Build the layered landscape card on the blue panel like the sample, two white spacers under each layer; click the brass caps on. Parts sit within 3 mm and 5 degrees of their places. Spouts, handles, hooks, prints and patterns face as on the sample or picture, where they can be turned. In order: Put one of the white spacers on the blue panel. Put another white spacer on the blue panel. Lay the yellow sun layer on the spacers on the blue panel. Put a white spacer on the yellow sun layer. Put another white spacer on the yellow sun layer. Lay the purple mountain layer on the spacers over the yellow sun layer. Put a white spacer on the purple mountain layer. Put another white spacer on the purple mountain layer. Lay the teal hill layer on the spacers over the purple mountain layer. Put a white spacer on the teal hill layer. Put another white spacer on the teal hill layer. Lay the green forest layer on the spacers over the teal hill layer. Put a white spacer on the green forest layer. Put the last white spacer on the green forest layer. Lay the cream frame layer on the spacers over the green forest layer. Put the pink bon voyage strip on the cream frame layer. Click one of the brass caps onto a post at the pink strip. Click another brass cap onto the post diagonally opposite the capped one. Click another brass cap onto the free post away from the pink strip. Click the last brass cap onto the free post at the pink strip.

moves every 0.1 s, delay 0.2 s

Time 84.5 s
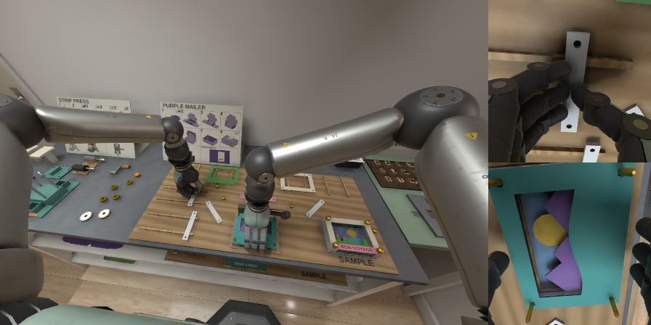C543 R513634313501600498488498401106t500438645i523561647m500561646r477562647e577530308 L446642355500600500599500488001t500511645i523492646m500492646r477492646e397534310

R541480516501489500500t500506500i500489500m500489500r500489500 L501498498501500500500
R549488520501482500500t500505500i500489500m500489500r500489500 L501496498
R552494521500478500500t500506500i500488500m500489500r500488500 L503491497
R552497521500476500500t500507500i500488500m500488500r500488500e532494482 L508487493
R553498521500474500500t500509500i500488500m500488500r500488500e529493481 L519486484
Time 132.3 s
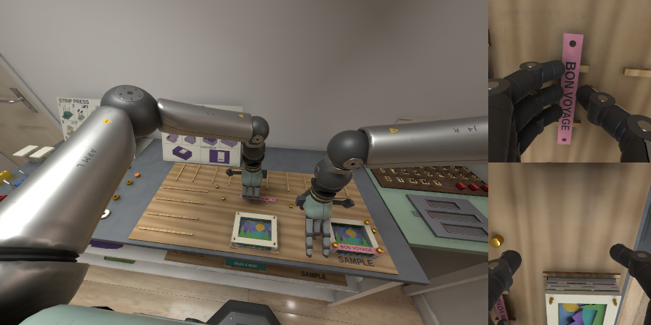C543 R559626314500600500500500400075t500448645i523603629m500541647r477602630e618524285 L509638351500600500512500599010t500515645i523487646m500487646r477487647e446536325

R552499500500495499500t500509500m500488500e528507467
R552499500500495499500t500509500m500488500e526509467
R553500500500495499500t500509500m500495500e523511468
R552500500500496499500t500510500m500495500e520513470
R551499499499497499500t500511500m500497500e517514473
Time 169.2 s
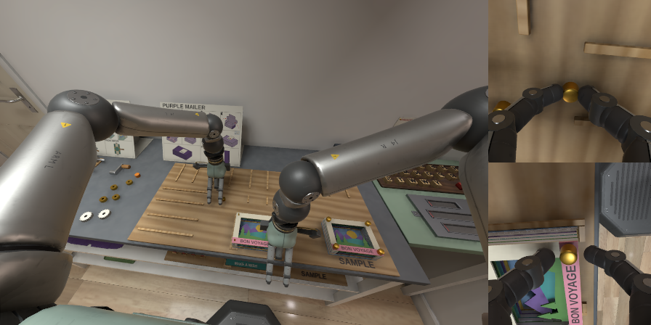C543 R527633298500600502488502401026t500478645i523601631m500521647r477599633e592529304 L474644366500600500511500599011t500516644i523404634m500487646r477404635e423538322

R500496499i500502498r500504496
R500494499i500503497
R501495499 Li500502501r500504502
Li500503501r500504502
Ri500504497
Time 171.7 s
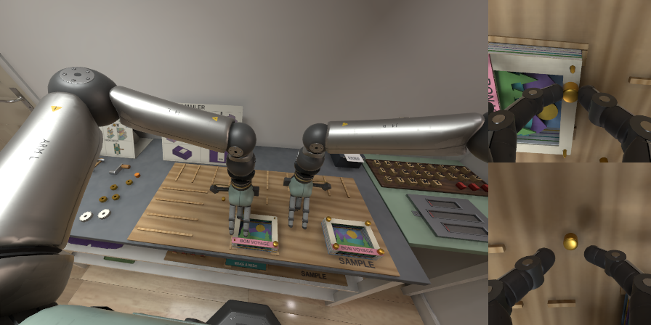C543 R550636339500600502488502401026t500478645i523603629m500521647r477600631e603532299 L500629326500600499512501599011t500516644i523422645m500487646r477421645e432528322

hold
R499499499
R498499499
hold
hold
R499499499
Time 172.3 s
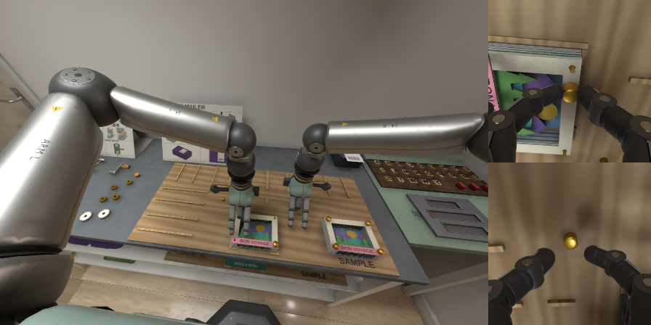C543 R550636339500600502488502401026t500478645i523603629m500521647r477601631e603532299 L500630326500600499512501599011t500516644i523422645m500487646r477421645e432528322

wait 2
R500503499499499500500 L496500500
R500508499 L493501500
R499511499 L492502500
R499511499 L494502500
R500508498 L496502500
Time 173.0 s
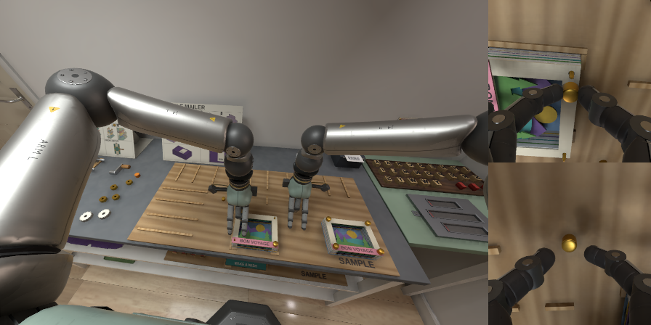C543 R550638339500600501489501401026t500478645i523603629m500521647r477601631e603534300 L498630326500600499512501599011t500516644i523422645m500487646r477421645e430529322

R500506499500500500500
R500503499 L500501499
R500502499 L500502499
L499503499
L499503499
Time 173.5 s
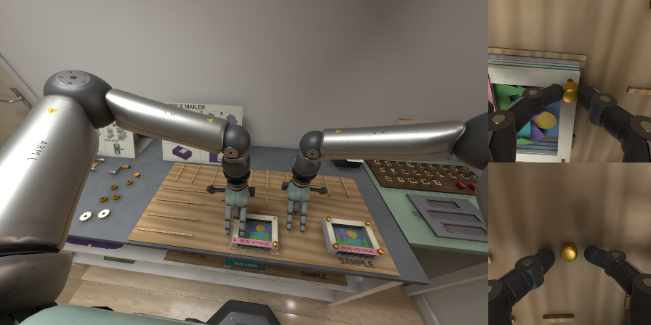C543 R550642339500600500489500401026t500478645i523603629m500521647r477601631e602536301 L497632326500600499512501599011t500516644i523422645m500487646r477421645e429530322

L500503499
L500503499
hold
Lt500492497m500511497r500501500
hold
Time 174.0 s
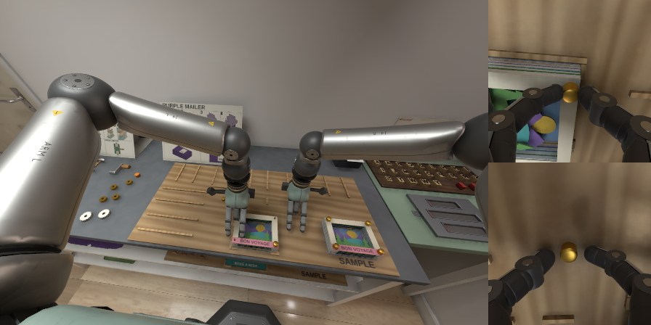C543 R550642339500600500489500401026t500478645i523603629m500521647r477601631e602537301 L496633326500600499512501599011t500516644i523422645m500487646r477421645e429531322

hold
hold
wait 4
R501500499 Lt500496499m500506498
R502500499 Lt500501500m500501500
Lm500499500
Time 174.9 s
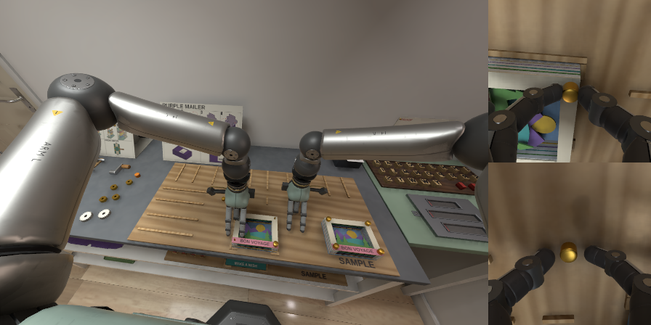C543 R550642339500600500489500401026t500478645i523603629m500521647r477601631e602537301 L496633326500600499512501599011t500516644i523422645m500487647r477422645e429531322

R500500499 Lt500501500
L500498499t500501500m500499500
L500495499m500499500
L499492499t500502500m500497500
L499490499m500498500
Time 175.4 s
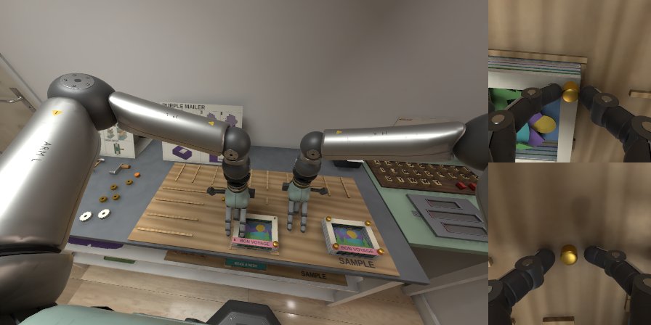C543 R550643339500600500489500401026t500478645i523603629m500521646r477601631e603537301 L497633326500600499512501599015t500518645i523422645m500485647r477422645e429530322

L500491499i500494497m500497500r500494497
Rm500501500 L500494499i500486492r500486493
L500497499i500484491r500486492
Li500485490r500487491
Li500488491r500490492
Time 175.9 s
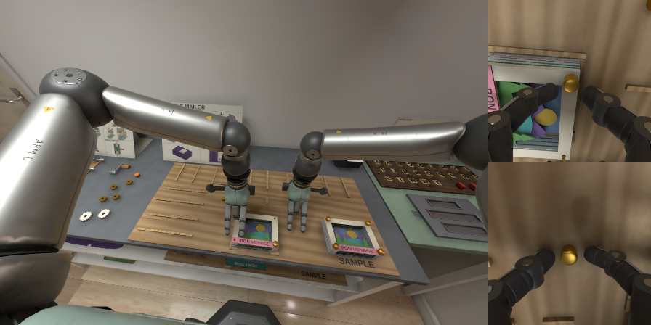C543 R550643339500600500489500401026t500478645i523603629m500521646r477601631e602537301 L496629326500600499512501599020t500520645i523411639m500482647r477411639e428528321

Li500492493r500490492
Rm500501501 Lt500499500i500494495m500503499
L499499498t500496500m500506499r500496497
R499499499
Lt500496500m500505500
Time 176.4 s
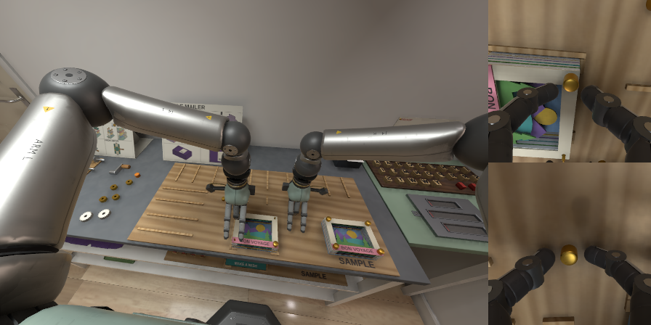C543 R550643339500600500489500401026t500478645i523603629m500521646r477601631e602537301 L496629326500600499512501599017t500519645i523397629m500484647r477398630e428528321

L500500499t500496500m500504500
Lt500496500m500504500
L499501499t500496500m500505500
Lt500496500m500504500
Lt500496500m500505500
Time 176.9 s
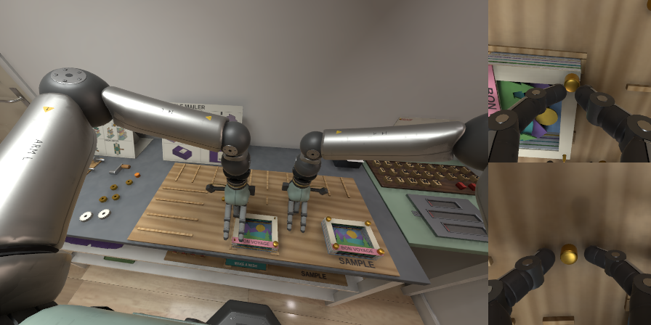C543 R550642339500600500489500401026t500478645i523603629m500521647r477601631e602537301 L496629326500600499512501599005t500513645i523397629m500491646r477397629e428529321

L500501499t500496500
Lt500496500
L500503499t500499500
Rm500501500 L500504499t500497499i500503503m500506498r500502502
L500506499i500506505r500504504
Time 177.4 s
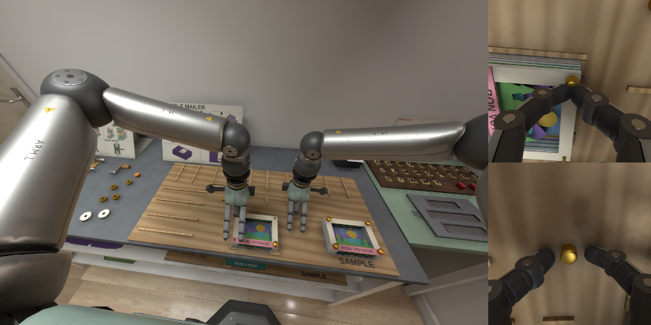C543 R550642339500600500489500401026t500478645i523603629m500521647r477601631e602537301 L496630326500600499512501599000t500509645i523397629m500495646r477397629e428529322

L500508499t500495498m500507497
Rm500500499 L499509499t500492496i500505504m500512495r500505504
Rm500499500 L499510500t500490495i500506505m500515493r500506505
L499510499i500506505m500514494r500506505
R500499500 Lt500491496i500507505r500506505
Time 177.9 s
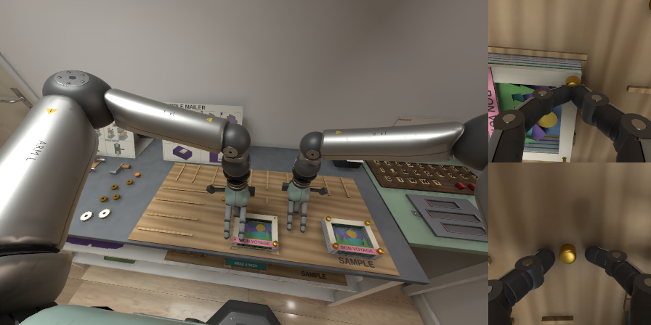C543 R550643339500600501489501401026t500478645i523603629m500521646r477601631e602537301 L497631327500600500512500599000t500509644i523404635m500496645r477403634e429530322

Li500504503r500505504
hold
Li500502501r500502501
Li500501501
Lr500502501
Li500502501r500504502
hold
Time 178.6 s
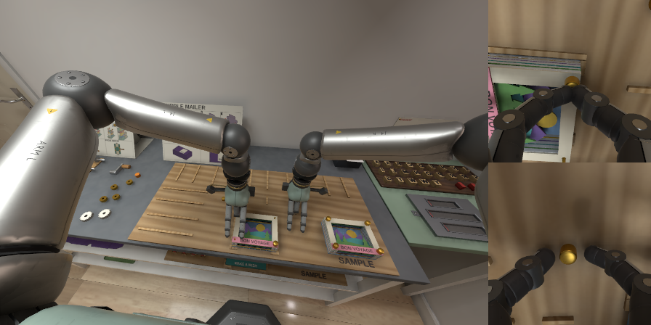C543 R550643340500600501489501401026t500478645i523603629m500521647r477601631e602537301 L497631327500600500512500599000t500509644i523411640m500497644r477413641e429530322

Lr500504502
Li500503501r500505502
hold
Li500504502r500505502
L499510499i500505502r500504502
L499511499
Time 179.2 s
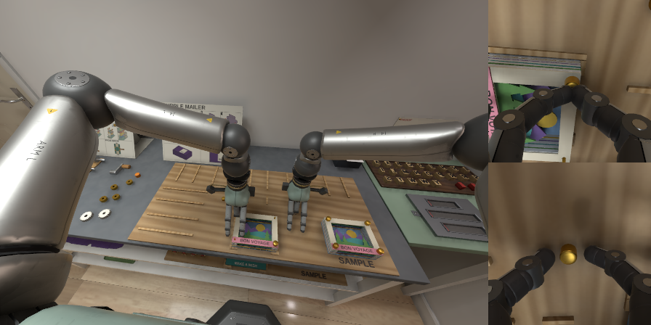C543 R550643340500600501489501401026t500478645i523603629m500521647r477601631e602537301 L497631327500600500512500599000t500509644i523416642m500497644r477420644e429530322

R500500501 L499512499i500504502
L499512499
R500500500 L499513499i500502501
hold
hold
Rt500501500m500498500r500501499 L499504499r500499500
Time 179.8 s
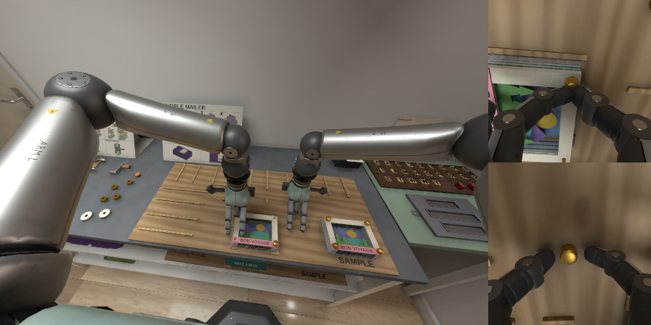C543 R550643340500600501489501401026t500478645i523603629m500521647r477601631e602537302 L497631327500600500512500599000t500509644i523422645m500497644r477423645e429530323

R499500501t500505500m500495500 L499496499t500496498i500493497m500506498r500493497
L499493499t500506500i500486492m500492501r500486492
Rt500505500r500502498 L500492498t500513501i500478486m500484502r500480487e501492498
Rt500505500m500494499 L500493498i500482487m500484502r500483488e502492498
Rt500504500m500494499 L500493499r500488491e500496499
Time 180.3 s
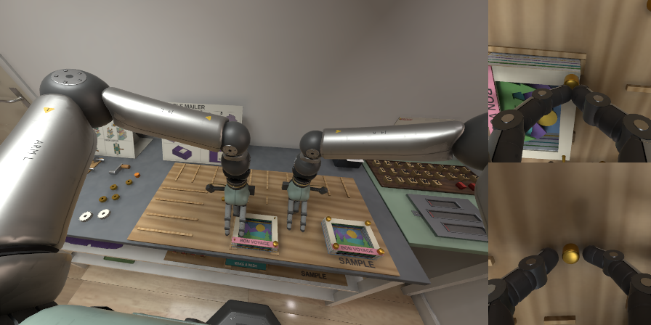C543 R550642339500600500489500401019t500482645i523603629m500518647r477600631e602537301 L496629326500600499512501599006t500514644i523410638m500490646r477410639e428528321

Rt500504500m500494500 Li500494495m500495500r500494495
Rt500501499m500498499 Li500497498
Rt500504498i500497502m500493497r500501499
Rt500507497i500494505m500488495r500498502
Rt500508497i500494505m500488495r500494504
